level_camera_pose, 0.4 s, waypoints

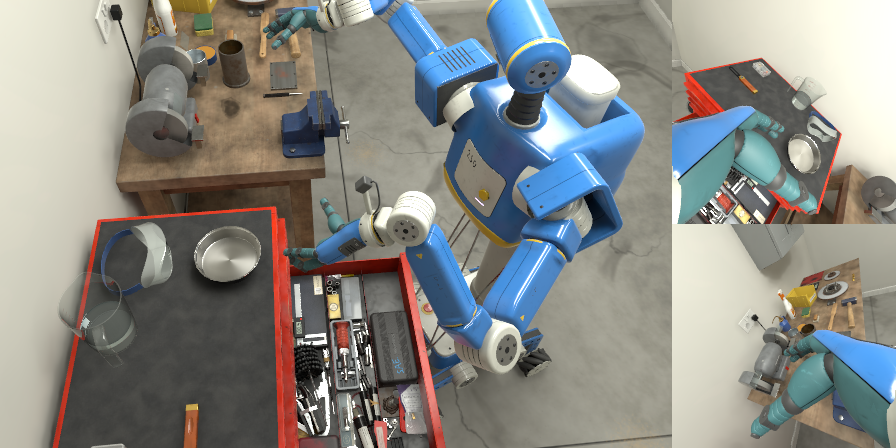R -155 829 1159, -84 41 -36, -24 32 92, 96, tips 15 -12 123, 21 106 124, 4 106 125. L -55 859 615, -57 43 70, 55 -44 71, 96, tips 15 12 123, 21 -106 124, 4 -106 125. Base. Camera 2140, 0 81 59, 100 0 0
R461707540416541464476532592096t500500500i500500500m500500500 L486715404443543570555456571096t500500500i500500500m500500500 B500500500

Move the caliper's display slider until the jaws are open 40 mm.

R462706538416541464476531592096 L487715402443542571556456571096 B500496500
